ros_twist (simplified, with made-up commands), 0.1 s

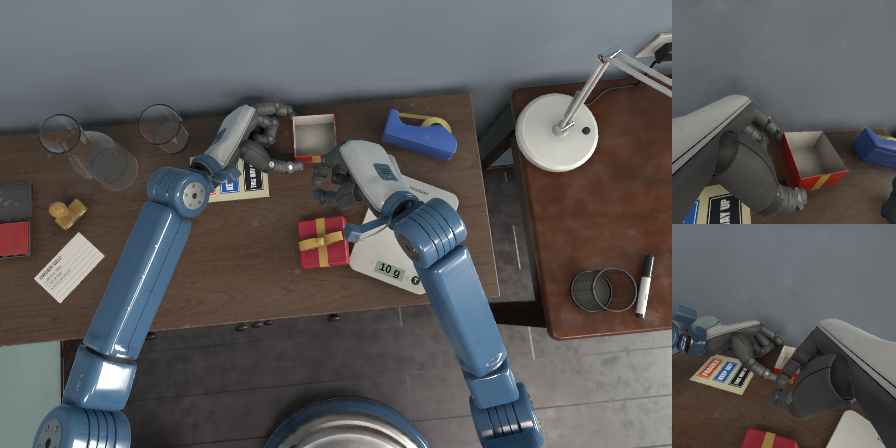R 817 -115 117, 10 56 -82, 99 -13 3, 0, tips 21 52 177, 23 79 178, 9 61 105, -14 57 93, -30 55 84. L 943 -82 26, -10 -75 -66, -99 14 0, 54, tips 21 -16 176, 22 -119 178, 9 -63 89, -15 -60 80, -31 -59 72. Camera 587 -93 1069, 16 -4 -99, -22 -98 0

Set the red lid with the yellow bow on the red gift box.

right_twist: {linear: {x: 0.000, y: 0.000, z: 0.000}, angular: {x: 0.00, y: 0.00, z: 0.00}}
right_gripper: {position: 0.000}
right_thumb: {thumb_x: 0.002, thumb_y: -0.012, thumb_z: 0.000}
right_index: {index_x: 0.000, index_y: 0.000, index_z: 0.000}
right_middle: {middle_x: 0.000, middle_y: 0.000, middle_z: 0.000}
right_ring: {ring_x: 0.000, ring_y: 0.000, ring_z: 0.000}
right_little: {little_x: 0.000, little_y: 0.000, little_z: 0.000}
left_twist: {linear: {x: 0.000, y: 0.000, z: 0.000}, angular: {x: 0.00, y: 0.00, z: 0.00}}
left_gripper: {position: 0.039}
left_thumb: {thumb_x: 0.000, thumb_y: 0.000, thumb_z: 0.000}
left_index: {index_x: 0.000, index_y: 0.000, index_z: 0.000}
left_middle: {middle_x: 0.000, middle_y: 0.000, middle_z: 0.000}
left_ring: {ring_x: 0.000, ring_y: 0.000, ring_z: 0.000}
left_little: {little_x: 0.000, little_y: 0.000, little_z: 0.000}
